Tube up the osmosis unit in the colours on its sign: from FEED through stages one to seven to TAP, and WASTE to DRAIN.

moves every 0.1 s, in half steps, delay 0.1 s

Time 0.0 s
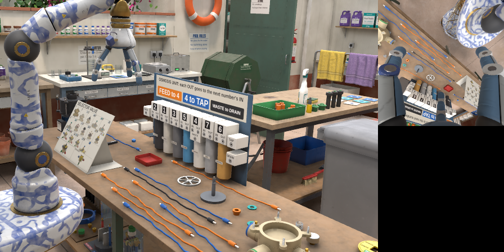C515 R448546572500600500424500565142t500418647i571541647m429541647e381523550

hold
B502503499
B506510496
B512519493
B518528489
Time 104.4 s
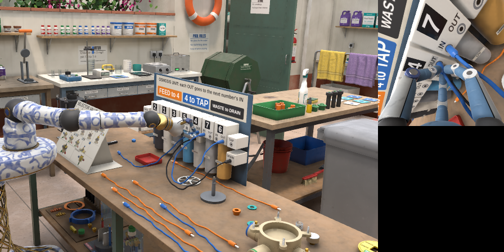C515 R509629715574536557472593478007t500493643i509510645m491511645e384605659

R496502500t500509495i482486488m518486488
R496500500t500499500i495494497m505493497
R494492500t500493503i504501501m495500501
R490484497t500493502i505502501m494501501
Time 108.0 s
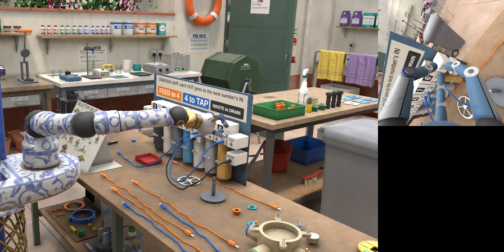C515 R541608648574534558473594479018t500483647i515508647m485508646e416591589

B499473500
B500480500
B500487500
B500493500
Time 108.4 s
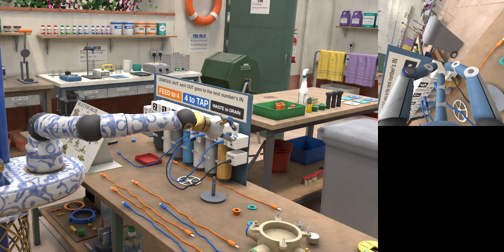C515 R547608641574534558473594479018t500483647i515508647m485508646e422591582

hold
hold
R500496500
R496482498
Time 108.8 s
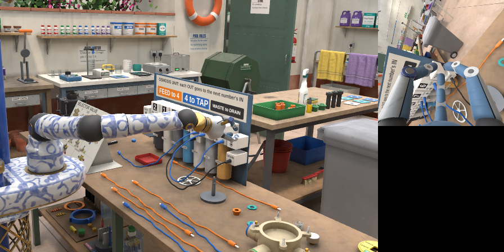C515 R547607640574534558473594479018t500483647i515508647m485508646e422591581

R492462495
R483442489
R475426480
R466414471
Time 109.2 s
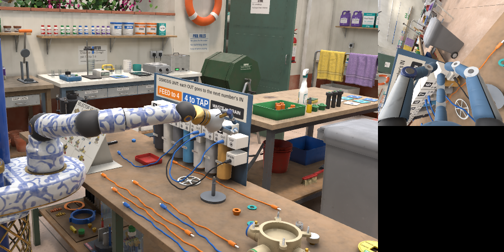C515 R544596638574534558473594479018t500483647i515508647m485508646e419585580

R458408469
R462414473
R471424480
R485440487
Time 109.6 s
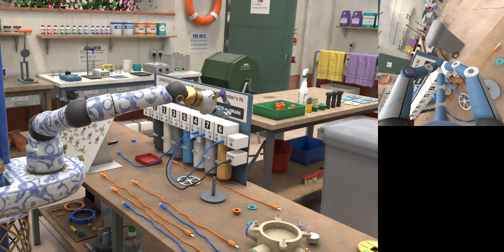C515 R536578632574534558473594479018t500483647i515508647m485508646e412576578

R492458493
R498476498
hold
hold
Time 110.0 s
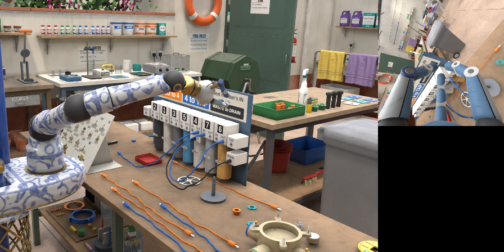C515 R535573631574534558473594479018t500483647i515508647m485508646e412574579

hold
hold
hold
R500500502
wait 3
R500500500
R500504502496500500500
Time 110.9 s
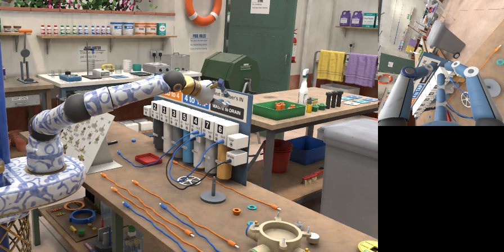C515 R535573631574534558473594479018t500483647i515508647m485508646e412574579

R502514504488498497500
R503522508478496494500
R505532512470494494500
R505540514461492491500
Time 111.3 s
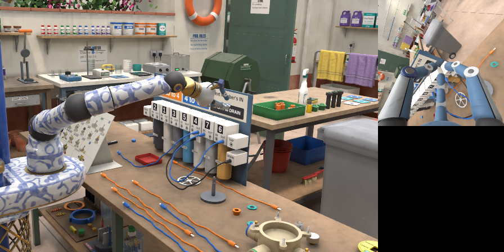C515 R536577633574540555477591465018t500483647i515508647m485508646e413573580

R507546515453490488500
R507550513445488488500e511488517
R507556513435486485500e513488519
R509556511427482483500e512486523
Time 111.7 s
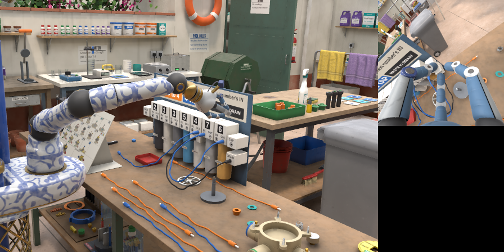C515 R537589635574552543490571431018t500483647i515508647m485508646e415571583

R510554507419478482500e514484527
R512550505413476480500e514482529
R512544503407472477500e514482529
R514534503401468477500e514482531
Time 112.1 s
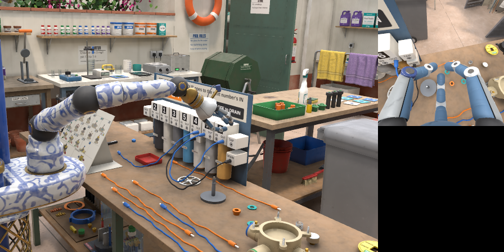C515 R540600636577560521513516402018t500483647i515508647m485508646e418568589

R516522505395464476500e513480535
R515510511390460474500e513478537
R515496519386458474500e511478537
R516484531382456471500e511478539
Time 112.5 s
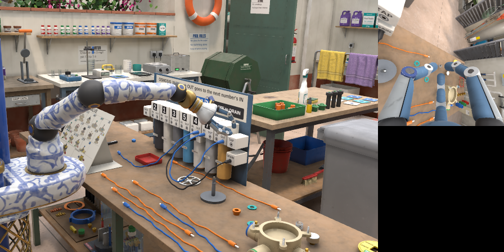C515 R543603637586552498535439429018t500483647i515508647m485508646e420563596

R513474545378454469500e511478541
R507464563376454465500e509480541
R502458582378452463500e507480543
R492454606379452459500e507478545
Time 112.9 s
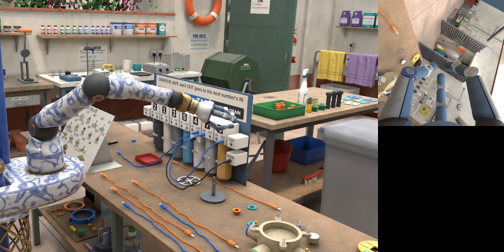C515 R546595650597524495524404517018t500483647i515508647m485508646e422559605

R480452629383450455500e505478546
R465454650389448450500
R447458671398446444500
R428464685406444441500
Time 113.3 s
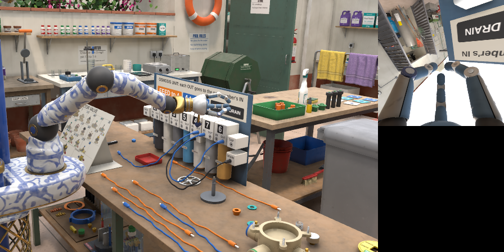C515 R539585682597494526475449582018t500483647i515508647m485508646e423554616

R407474696414442440500
R385486698424438438500e499482562
R367498695432436439500e495482566
R352512684438434439500e493484564
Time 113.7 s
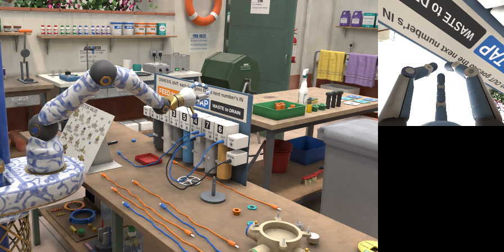C515 R514581724569483570433519571018t500483647i515508647m485508646e423550629

R339522665444434440500e489486561
R333534644448434442500e488486559
R333544622452434444500e484486559
R336552598456436447500e482486557
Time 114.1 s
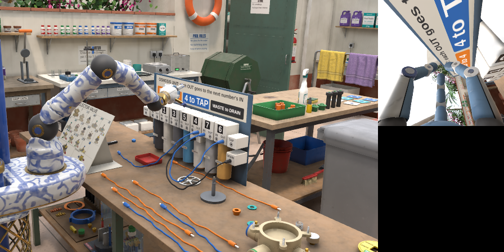C515 R478588756524496597430569520018t500483647i515508647m485508646e420547643

R346558575460440449500e480488553
R358562554462442451500e478490549
R371562537463446453500e477490544
R388560522467450455500e475490542
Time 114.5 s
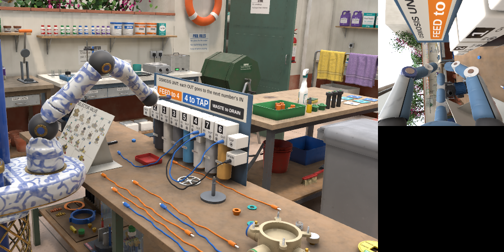C515 R446602769486522597462589474018t500483647i515508647m485508646e415544653

R403556509471452460500
R420554500473456462500
R434548493477462464500
R447542490480466468500
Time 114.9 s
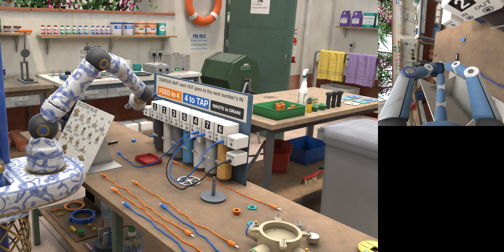C515 R428615769467546583500588452018t500483647i515508647m485508646e410542660

R459536489482472473500
R469530490486476477500
R475522490487480481500
R482516493491484485500
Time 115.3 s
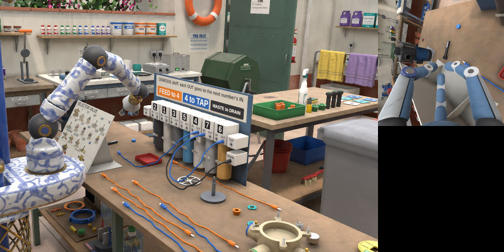C515 R421622766462560571524580445018t500483647i515508647m485508646e407541663

R490512495493490489500
R494506496496494494500
hold
hold
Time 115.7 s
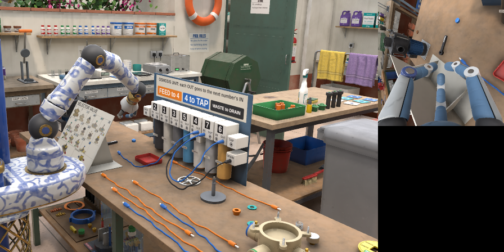C515 R419623765462564567532577444018t500483647i515508647m485508646e405541664

R500500500
hold
R500504500
R500520498
R502540496498500498500
R504566494496500498500
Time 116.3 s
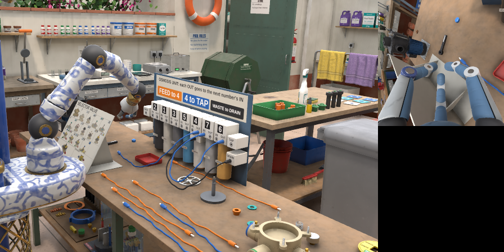C515 R419627765462564567532577444018t500483647i515508647m485508646e407542665

R505590492496500498500
R504612494
R502624496500500500500
R498618500502500500500
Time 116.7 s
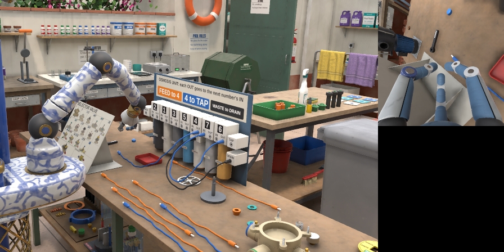C515 R420647764463566565533575443018t500483647i515508647m485508646e417553669

R496600504502500500500
R496576506502500500500e542560507
R495552508
R498526504
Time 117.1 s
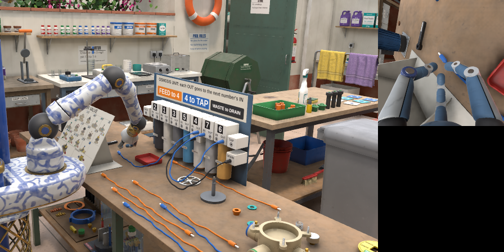C515 R419667765462565566532576444018t500483647i515508647m485508646e426566672

hold
R500500500
hold
R498500502
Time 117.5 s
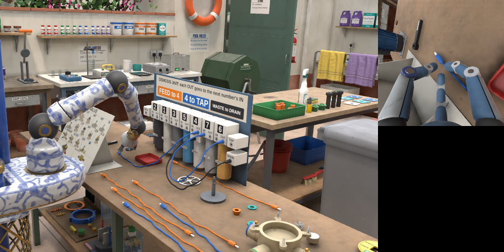C515 R419669765462565566532576444018t500483647i515508647m485508646e427567672

R491508509502500502500
R485520517
R480528523504500502500
R476530524504500502500
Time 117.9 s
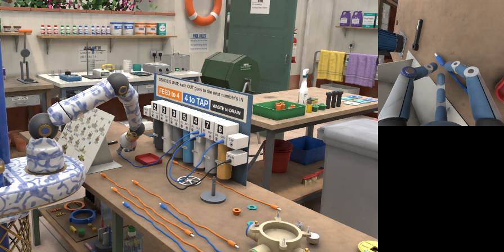C515 R416672768461563567531578445018t500483647i515508647m485508646e428571674

R483528519
R489524513502500500500
R493520508
R496516504t500503500i497499500m502499500
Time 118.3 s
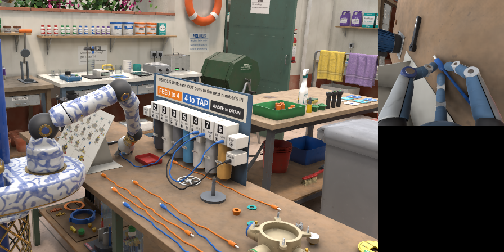C515 R413678771461562568531579446017t500483647i515507647m486508646e430577676

R498512502t500505500i495499500m504499501
R500514502t500505500
Rt500505500i495501501m504501501
R500506502t500500499i496501501m500504501
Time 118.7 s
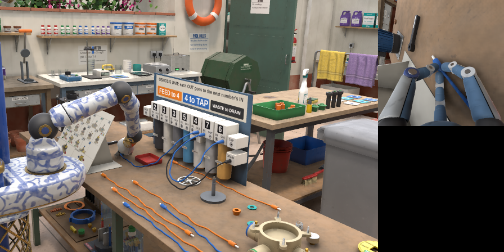C515 R413679771461561568531579447009t500486648i511502646m489502646e431578676

R500490502t500503498i498503500m502503500
R498472502t500508497i494500497m507500497
R498448500t500508497i493498496m509497496
R500432498t500506497i494497496m508496496
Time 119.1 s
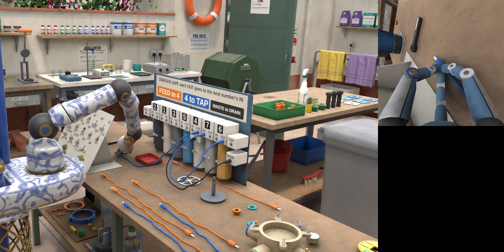C515 R413673772461562568531579446000t500492645i507504645m493504645e428573676

R500428500t500505498i494497497m507497497
R500434500t500502502i499499502m501500502
R500446500
R502460500t500504501i497498501m503498501
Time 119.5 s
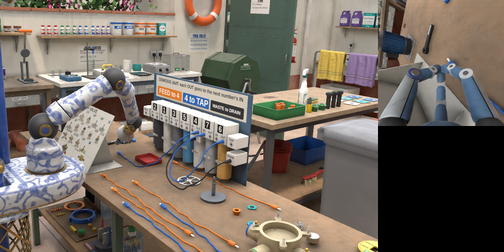C515 R413659772461562568531578446001t500492647i507504647m493504647e423562674

R500478500t500503498i496498498m503498498
R500492500t500506497i493496496m506496496
Rt500506497m507496496
Ri494496497
R500502498m506496497
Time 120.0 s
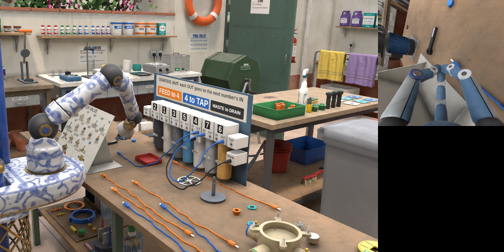C515 R413657772461562568531579446000t500493647i506504647m493504647e421560674

R505514492t500502498i497498498m503498498
R507528486t500495499i504502499m496502499
R511540481t500491499i508504499m492504499
R512546477t500492500i508504500
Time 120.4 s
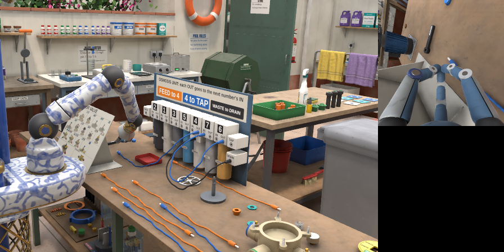C515 R415662769461562568531579446006t500488646i509505646m491505646e424563673

R512542479
R509532485t500498500
R505516492i501501500
hold
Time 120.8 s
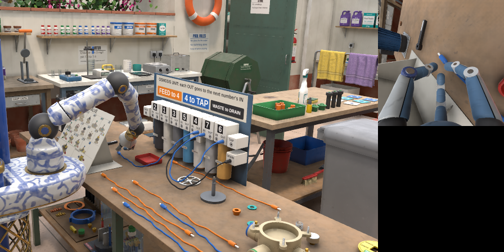C515 R416669766461562568531579447017t500483647i515508647m486508646e428568671

R500500498
hold
R498500500
R495508508500498500500
R491516513500496500500
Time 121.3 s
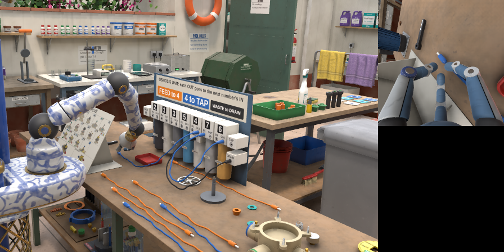C515 R416669766460562568531579447018t500483646i515508647m486508646e428569672

R491522519500496500500
R489522519500494500500
R489522517
R491516513500496500500
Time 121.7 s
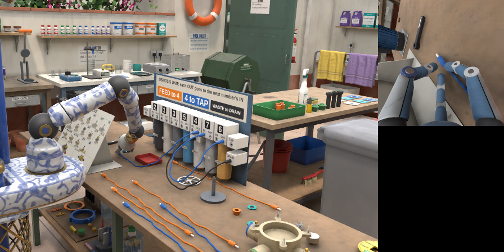C515 R414674770458562566533579448018t500483646i515509647m486508646e428573677

R497508508
hold
hold
hold
R498500502
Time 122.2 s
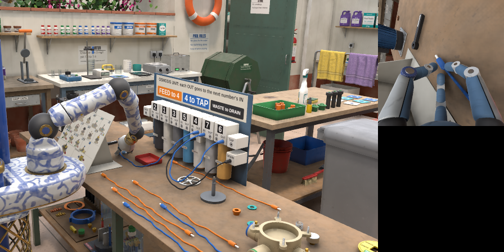C515 R413675771457562566533579448018t500483646i515509647m486508646e428575678

R498504504
R498506504
R498506502
R500506500
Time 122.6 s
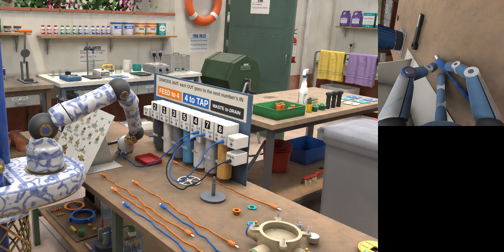C515 R413676772457562566533579448018t500483646i515509647m486508646e428576678

R500508500
R500508500
R500506500
R500506500
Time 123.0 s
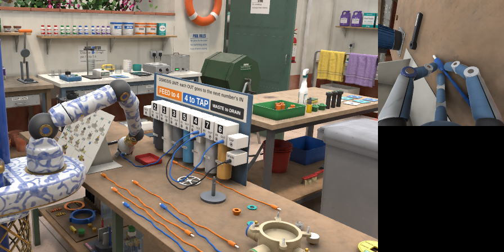C515 R413678772457562566533579448017t500483646i515507646m485507646e429577679

R500500500m500501501
Ri500503501m500502501
Rm500503501
Ri500503501
hold
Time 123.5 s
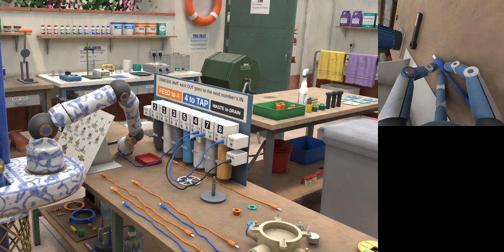C515 R413678772457562566533579448017t500483646i515508647m486508646e429577679

hold
R500504500t500501500i498501500m501501500
R500506502t500505500i495499500m504499500
R500506502i495499500m504499500
R498502502t500505500i496499500m504499500
R498486500t500505500i496499500m504499500
